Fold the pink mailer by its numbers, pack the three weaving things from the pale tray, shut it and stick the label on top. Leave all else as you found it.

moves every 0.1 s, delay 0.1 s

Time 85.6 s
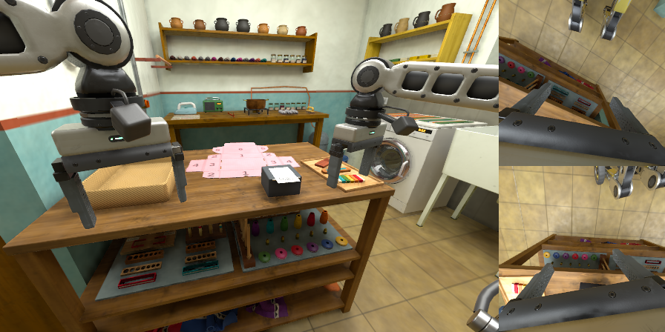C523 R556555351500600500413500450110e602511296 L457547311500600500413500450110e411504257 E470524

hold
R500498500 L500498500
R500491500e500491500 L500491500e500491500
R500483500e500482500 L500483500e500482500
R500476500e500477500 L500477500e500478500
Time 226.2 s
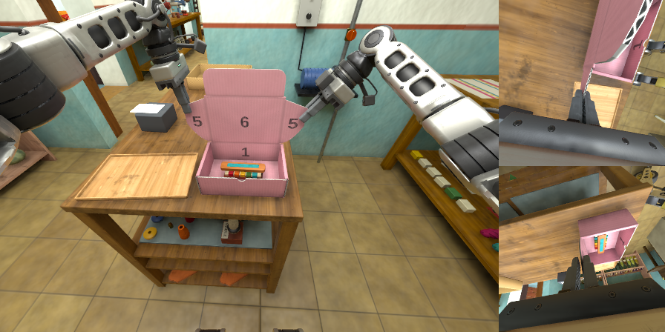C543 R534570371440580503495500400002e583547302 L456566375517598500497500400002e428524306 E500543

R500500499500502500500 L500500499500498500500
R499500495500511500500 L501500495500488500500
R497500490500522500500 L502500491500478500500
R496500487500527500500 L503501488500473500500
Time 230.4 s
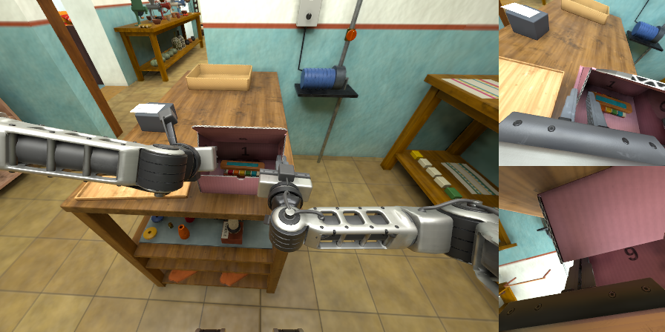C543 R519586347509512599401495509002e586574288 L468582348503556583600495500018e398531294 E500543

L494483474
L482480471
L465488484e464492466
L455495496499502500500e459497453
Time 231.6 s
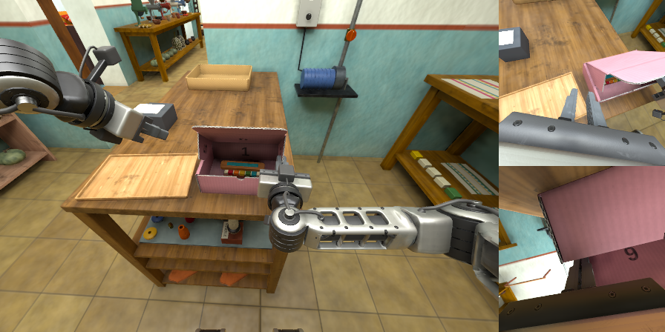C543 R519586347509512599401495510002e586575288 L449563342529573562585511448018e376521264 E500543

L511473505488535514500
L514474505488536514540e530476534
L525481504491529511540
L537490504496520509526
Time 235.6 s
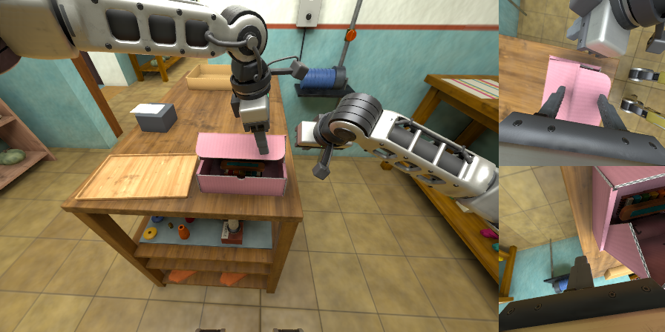C543 R536583359490578562401489498000e600563286 L507568342522596516495517402061e431507302 E500543

R468508538491479517500
R459510533498477517500
R459514526501480515500
R464517519501485511500
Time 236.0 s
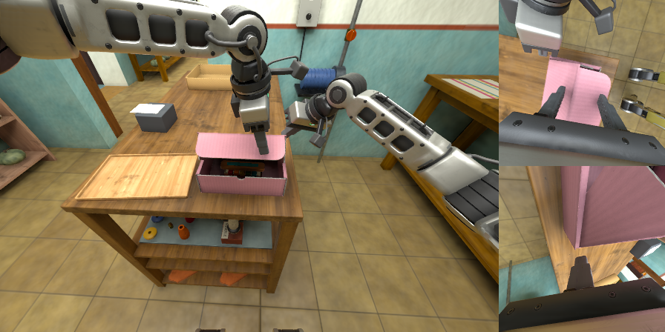C543 R522585375454577543412464470000e589562294 L507568342522596516495517402061e431507302 E500543

R471520513501491506500
R477522508501496502500
R486518504
R494509501
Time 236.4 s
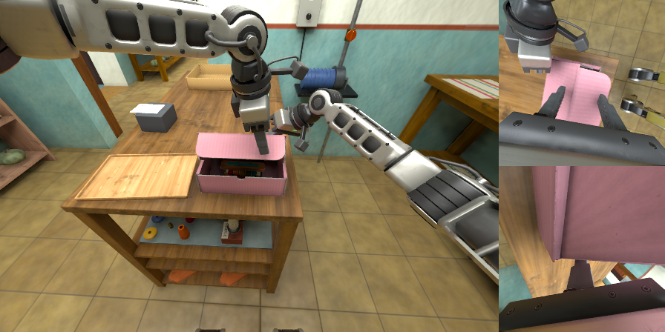C543 R511593380443573538419457460000e578566297 L507568342522596516495517402061e431507302 E500543

hold
hold
hold
R501500495 L501504502
R501500491 L501508504
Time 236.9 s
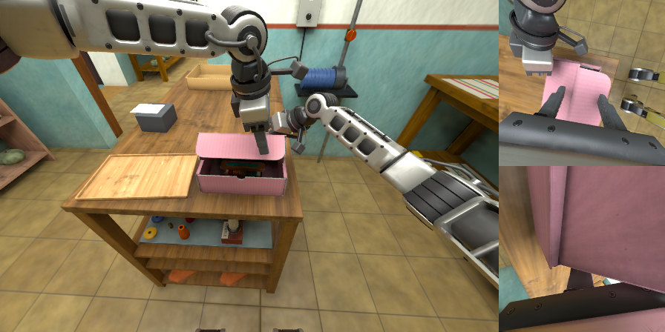C543 R510594380443573539419458460000e577567297 L507569342522596516495517402061e431507302 E500543

R501500493 L501513507501500500500
L501516510503500500500
L501518511506500500500
L501517509509500499500
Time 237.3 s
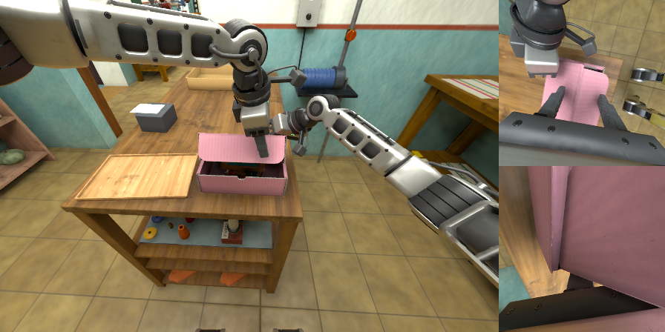C543 R511594378443573539419458460000e579568296 L508573345522596517495519402061e432510303 E500543

L500515506511500499500
L500513503512500499500
L499512501512500500500
L499512499513500500500
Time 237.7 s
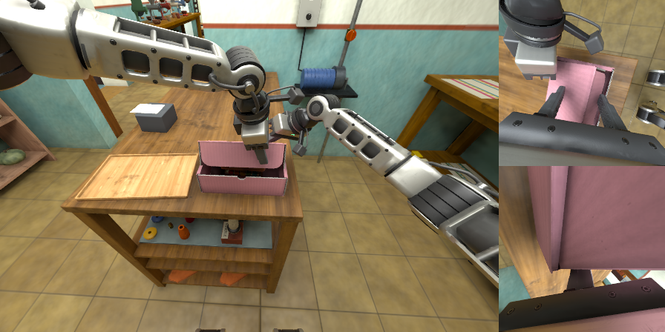C543 R511594378443573539419458460000e579568296 L508580347523593530495532405061e431510303 E500543

L499513497513500499500
L500511495510500499500
L499505492493499501500e498508503
R501499499500500500530 L499500489476499502500e497518506
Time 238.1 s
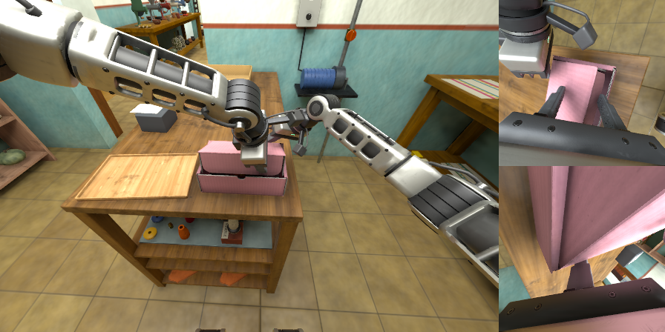C543 R510594378443573539419458460000e579568296 L508584345524587544495546411061e431508303 E500543

R514486496499501500500 L499503489473500501500e500519506
R530471492498502500500 L500510490480501500500
R541469484496504500500 L501514493488501500500
R544477477493506500500 L501516495494500500500
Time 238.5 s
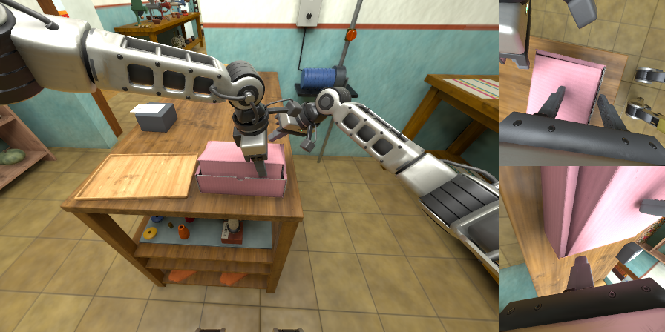C543 R517588376444573539418457462000e584566295 L507586341522596516495518402061e431515305 E500543

R546483473491508500500e536489481 L501516497497500500500
R547484472490508499500 L501515498497500500500
R547484472490508499500 L500510499
R544485474491508500500
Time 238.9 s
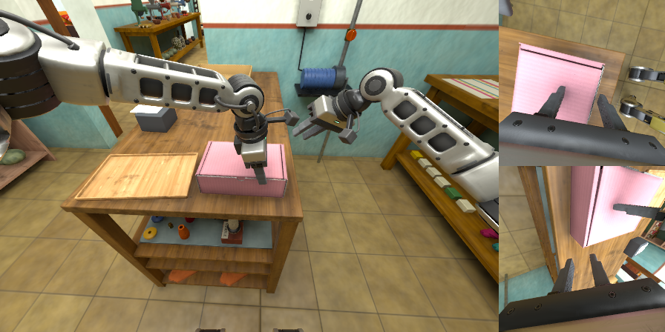C543 R536579365449578536414454476030e600561287 L507592340522597510495512401061e432519306 E500543

R529491483494505500500
R511497494497502500500
hold
hold
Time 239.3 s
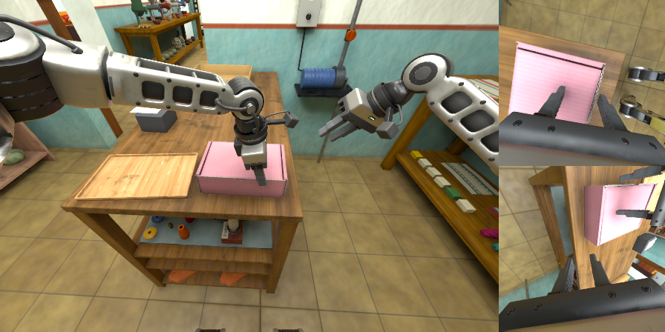C543 R549575357451581533413453487030e607558281 L507593340522597510495511401061e432520306 E500543

hold
L500495499
L499487499499500500467
L493474499499495497500
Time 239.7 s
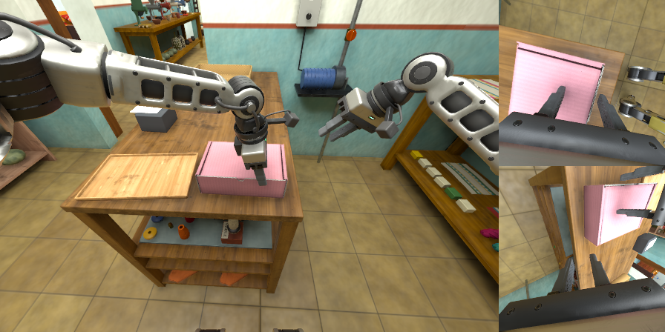C543 R549575357451581532413453487030e607558281 L507592339522597510495511401061e432519306 E500543

L484469498498487494500
L470477496496477488500
L459489495494468483500
L454495494494464481500e437500471
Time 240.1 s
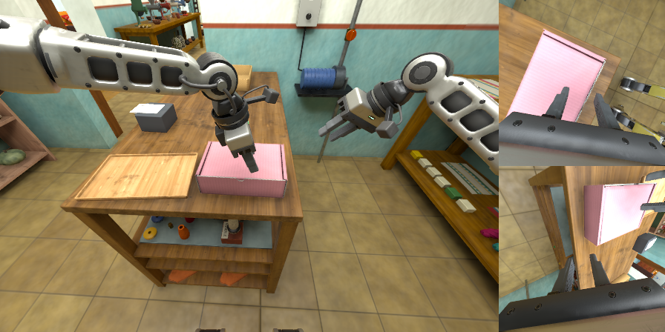C543 R549575357451581532413453487030e607558281 L500582339529595512515508401047e420515302 E500543

L454495494494463480500e441502465
L454495493494463480500e445506460
L453496493493463481500
L454496494493463481500
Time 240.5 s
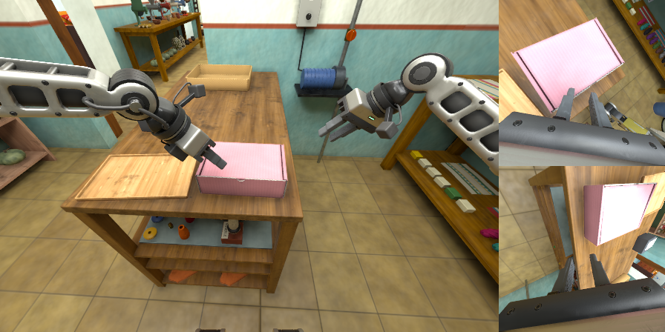C543 R549575357451581532413453487030e607558281 L478579335548584527568484429028e394516287 E500543

L454496494494463481500
L454495494494463481500
L454495494494463480500
L454496494493462480500
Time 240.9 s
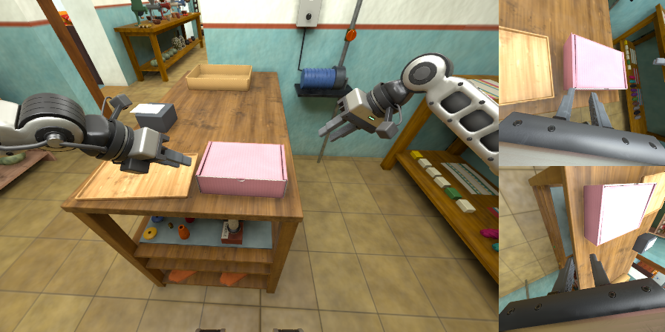C543 R549575357451581532413453487030e607558281 L458577333550572548587456476028e376524266 E500543

L454496494493462481500
L454496494493463481500
L453496494494463481500
L453496494494463481500
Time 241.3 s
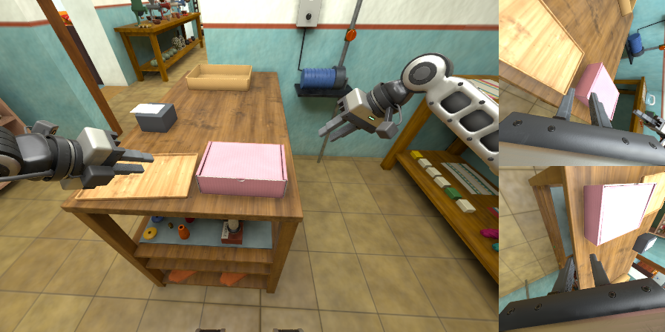C543 R549575357451581532413453487030e607558281 L438575330538565566569432527028e368534243 E500543

L454495494494463480500e502517465
L454495494494463480500e504519471
L458496494494465482500
L474498496496478489500
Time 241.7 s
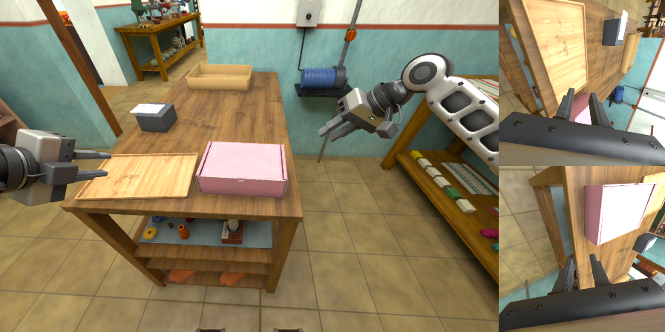C543 R549575357451581532413453487030e607558281 L418573327517563576522423559028e369542227 E500543

L491500499
hold
L500500501500500500500
hold
L500500500 E502499
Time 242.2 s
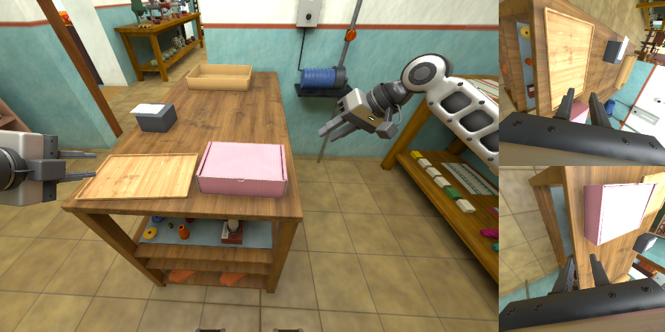C543 R549575357451581532413453487030e607558281 L413573327511564576509423563028e369544224 E500543

E518498
E546496
E580494
E609491
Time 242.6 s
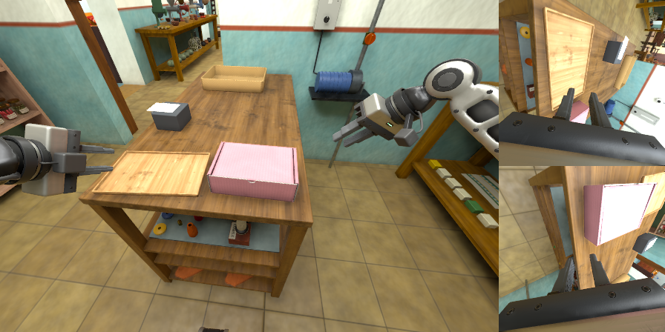C542 R562575351455581537412453497030e612558268 L424573335519564574516423562028e369544238 E506542

E626490
E627489
E612491
E582493
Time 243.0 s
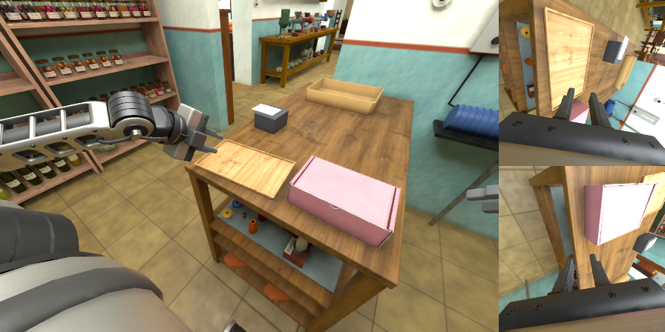C540 R613576303480581555422453541030e615559207 L485574358554564555545423546028e389545301 E536540

hold
hold
hold
hold
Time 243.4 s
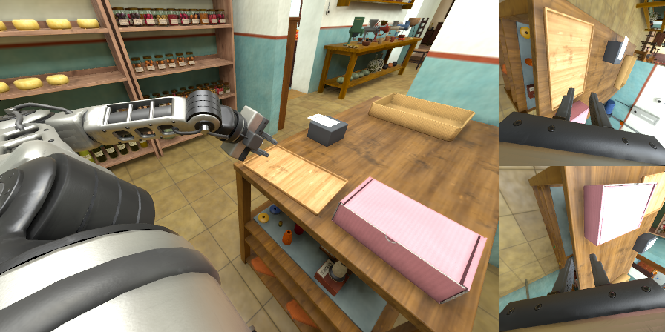C539 R626577276492581558433453557030e607559182 L513574358564564542553423535028e407545323 E548539

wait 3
B500500499
B500500495
B500500489
B500500483
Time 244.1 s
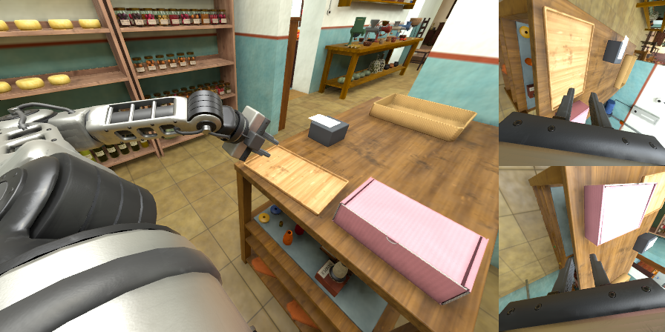C539 R626577276492581558433453557030e607559181 L513574358564564542554423535028e407545323 E549539

B501500476
R500500499 B501500470
L501500500 B501500464
B501500458
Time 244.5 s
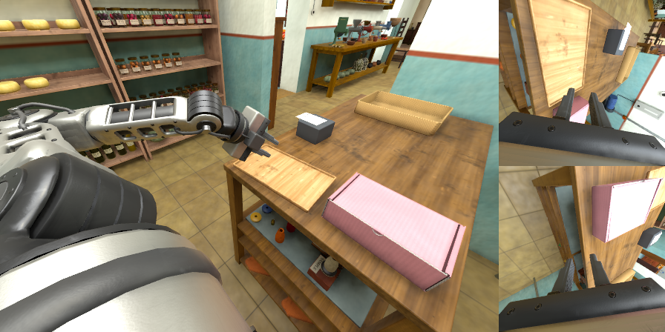C539 R626577276492581558433453557030e607559181 L513574358564564542554423535028e407545323 E549539

B501500452
B501500447
R500500499 B502500442
L501500500 B502500438
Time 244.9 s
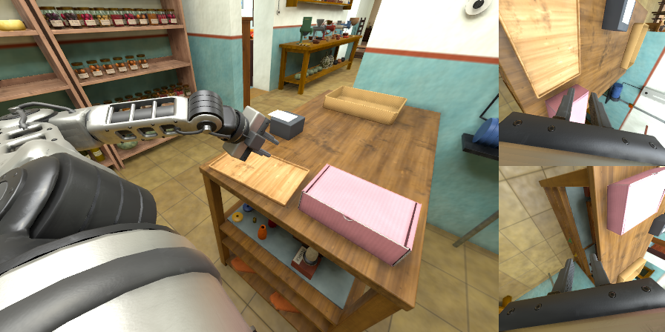C539 R626577276492581558433453557030e607559181 L514574358564564542554423535028e407545323 E549539

B502500433
B502500429
B502500426
B502500423
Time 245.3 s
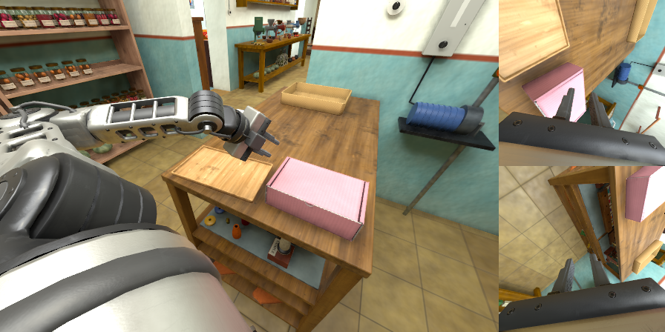C539 R626577275492581558433453557030e607559181 L514574358564564542554423535028e408545323 E549539

B502499421
B502499419
B502500417
R500500499 B502500415
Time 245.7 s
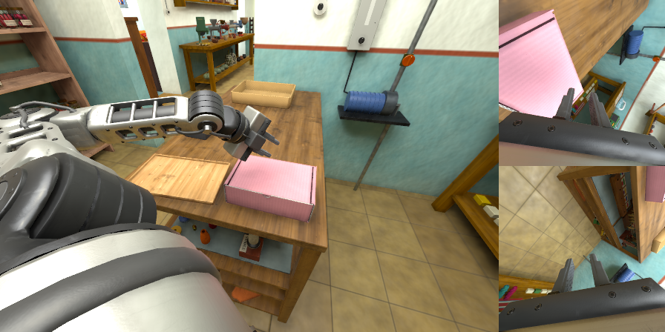C539 R626577275492581558433453557030e607559181 L514574358564564542554423535028e408545323 E549539

B502500415
B502500415
B502500416
B502500417
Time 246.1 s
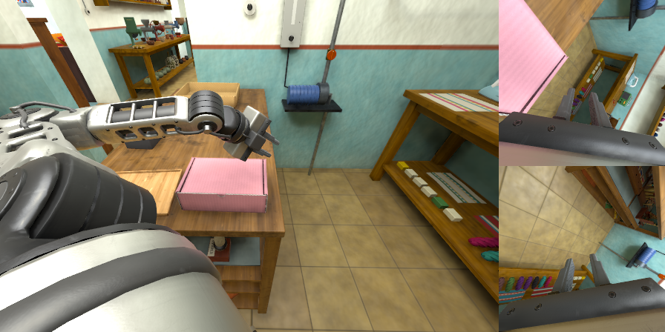C539 R626577275492581558433453557030e607559181 L514574358564564542554423535028e408545323 E549539

B502500418
B502500420
B502500422
B502500425
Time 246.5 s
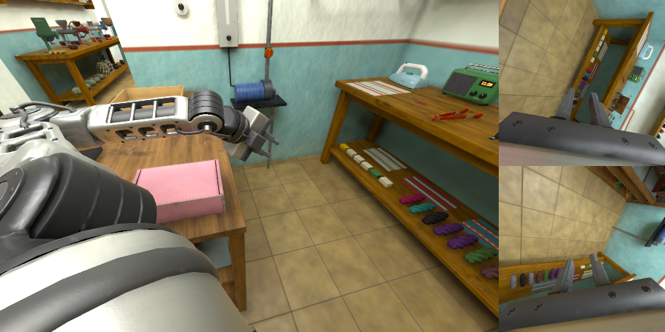C539 R626577275492581558433453557030e607559181 L514574358564564542554423535028e408545323 E549539

B502500428
R500500501 B502500432
B502500436
B502500441
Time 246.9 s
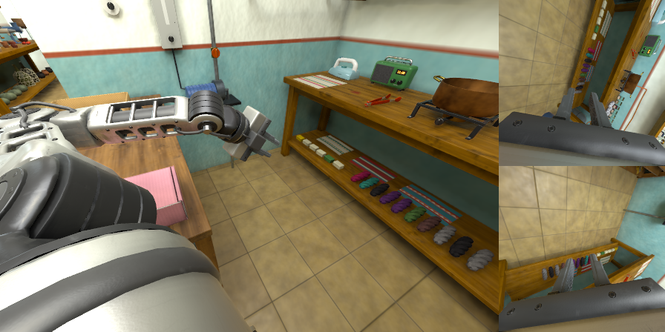C539 R626577275492581558433453557030e607559181 L514574358564564542554423535028e408545323 E549539

B502499446
B501499451
B501500456
L499500500 B501500462
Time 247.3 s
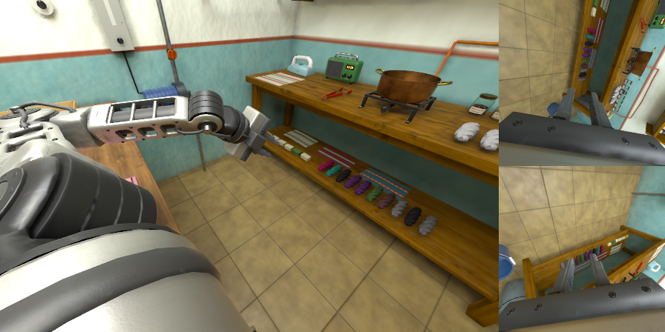C539 R626577275492581558433453557030e607559181 L514574358564564542554423535028e407545323 E549539

R499500501 L499500500 B501500468
B500500475
B500500481
R500500501 L499500500 B500500487
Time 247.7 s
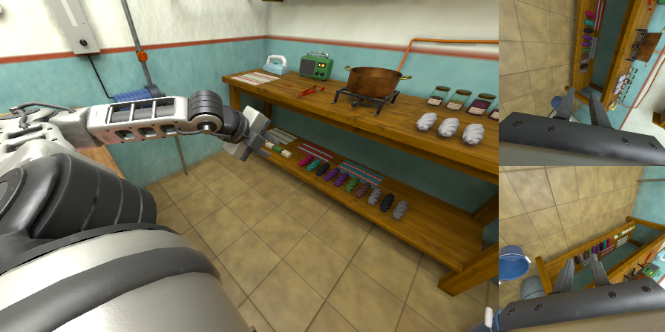C539 R626577276492581558433453557030e607559181 L514574358564564542554423535028e407545323 E549539

R500500501 L499500500 B501500493
hold
hold
hold
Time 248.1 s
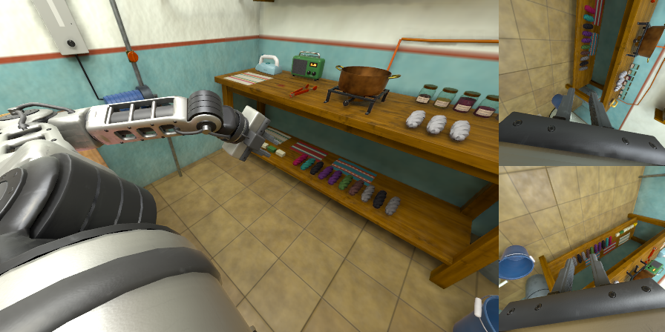C539 R626577276492581558433453557030e607559181 L513574358564564542554423535028e407545323 E549539

R500500500
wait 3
B496500500
B489500500
B480500499
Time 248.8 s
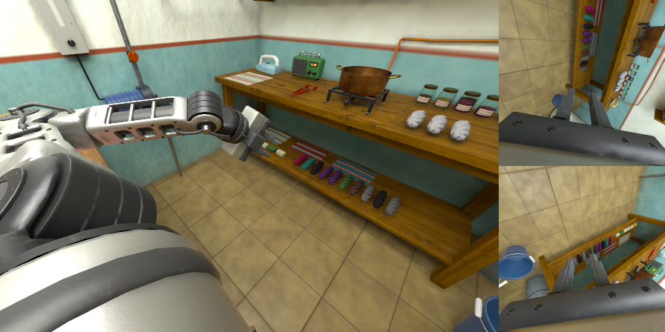C539 R626577276492581558433453557030e607559181 L513574358564564542554423535028e407545323 E549539

B473500498
B466500498
B460500498
B454500498
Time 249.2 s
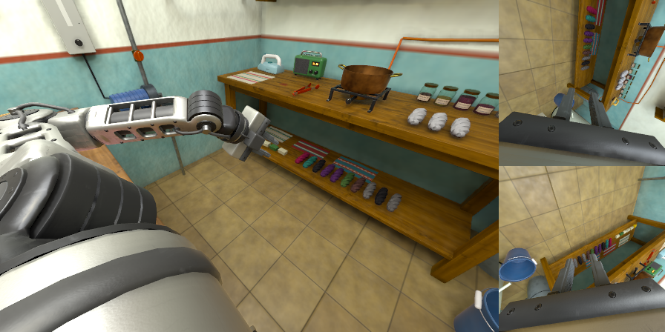C539 R626577276492581558433453557030e607559181 L513574358564564542554423535028e407545323 E549539

B448500498
B443500498
B439500497
B436500497
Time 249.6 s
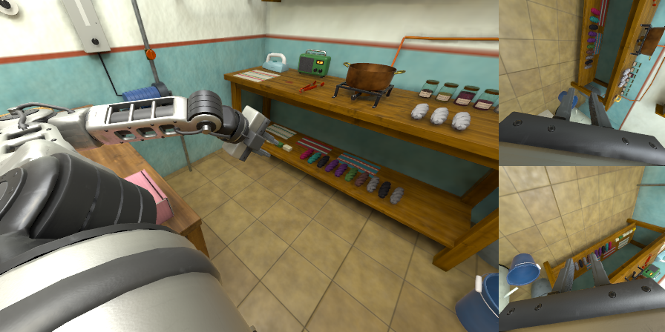C539 R626577276492581558433453557030e607560181 L513574358564564542554423535028e407545323 E549539

B433500497
B430501497
B429501497
B428500497
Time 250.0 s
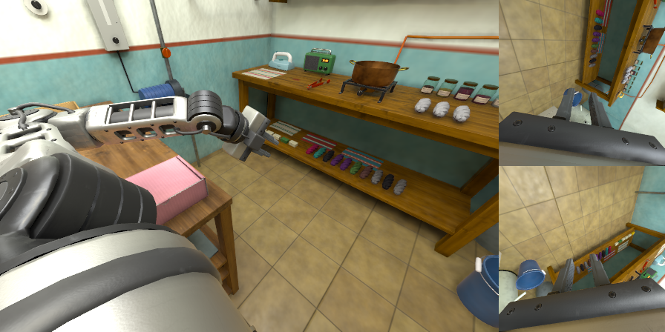C539 R626577276492581558433453557030e607560181 L513574358564564542554423535028e407545323 E549539

B429500497
B430500496
B432500497
B434500497
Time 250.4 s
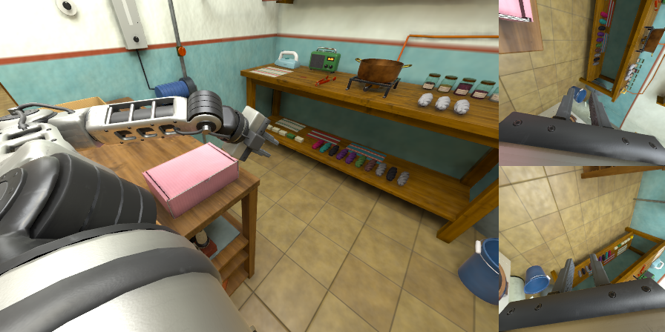C539 R626577276492581558433453557030e607560181 L513574358564564542553423535028e407545323 E549539

B438500497
B442500497
B447500498
B453500498
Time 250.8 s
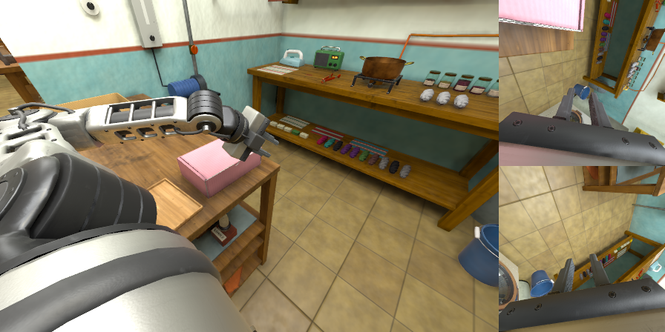C539 R626577276492581558433453557030e607560181 L513574358564564542553423535028e407545323 E549539

B459500498
B465500498
B471500499
B479500499
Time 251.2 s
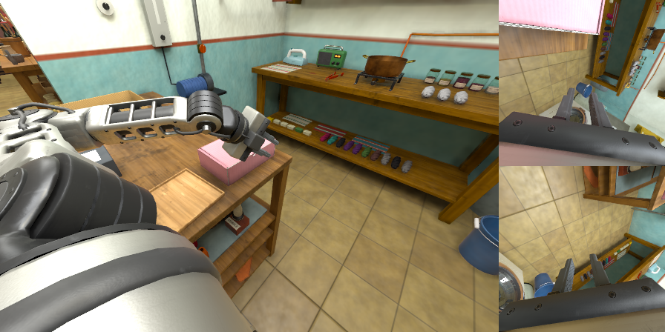C539 R626577276492581558433453557030e606560180 L513574358564564542553423535028e406545322 E549539

B487500499
B494500500
B493500508
B482500524
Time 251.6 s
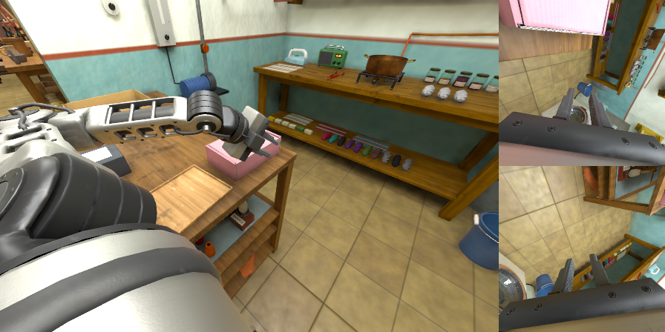C539 R626577276492581558433453557030e607560181 L513574358564564542553423535028e407545323 E549539

B469499542
R497498500 L497499499 B460498553
R499499501 B458498556
L499500500 B462499550
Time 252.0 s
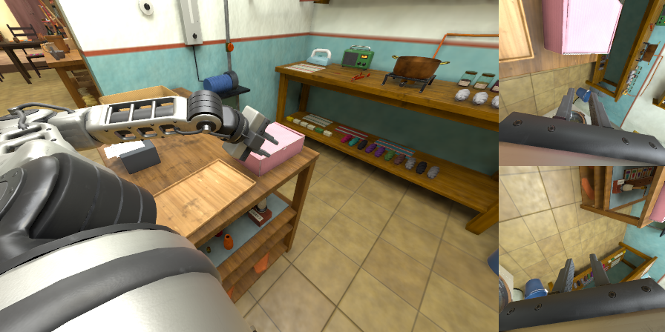C539 R626577276492581558433453557030e607560181 L513574358564564542554423535028e407545323 E549539

L500500500 B473499537
B487499518
R502502499
R502501499 L503501500
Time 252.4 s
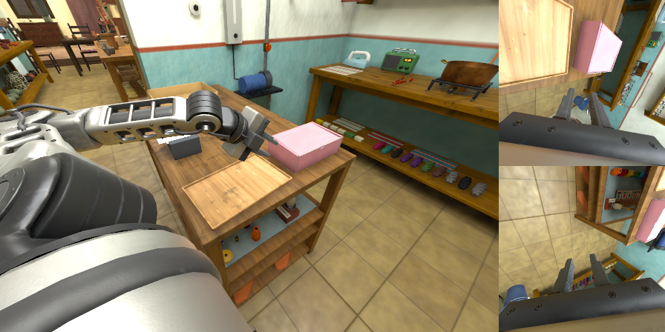C539 R626576276493581558433453557030e607560182 L513574358565564542553423535028e407546322 E549539

hold
hold
hold
L477500509
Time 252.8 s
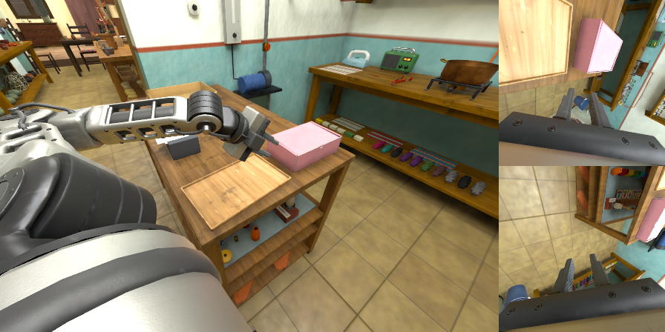C539 R626576276492581558433453557030e607559181 L513574357564564542554423535028e407545323 E549539

L453500518
L443500521e474524451
L445500521500501500500e482520457
L445501521e488515464
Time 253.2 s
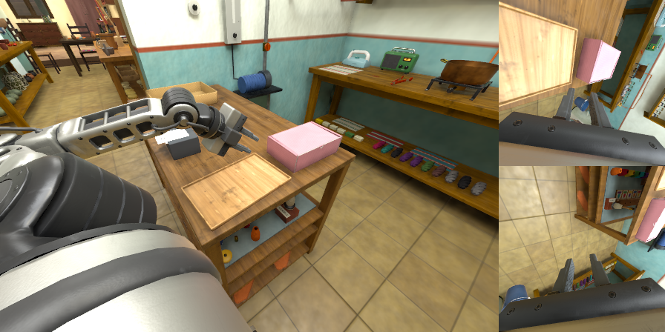C539 R626576276492581558433453557030e607559181 L498574364564564542553423535028e399552309 E549539

L444501521e492510471
L445501520e495510477
L446500521500501500500e498509484
L445500521e500507491
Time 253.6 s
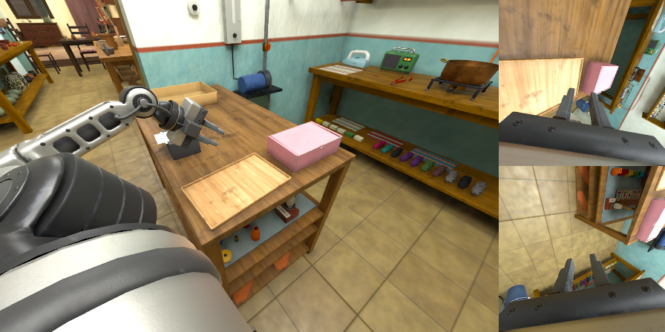C539 R626576276492581558433453557030e607560181 L476574372565564541554423535028e395558295 E549539

L445500521e500504496
L445501521e501502501
L446501521501501501500e502500507
L449503519e502498509
